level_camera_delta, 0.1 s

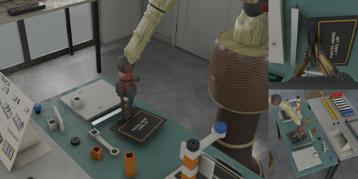R -30 986 1289, 0 100 0, 82 0 -57, 13. Base. Camera 1050, 1 55 84, 100 -1 0

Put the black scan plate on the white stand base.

R453488541500469500487 B500500500
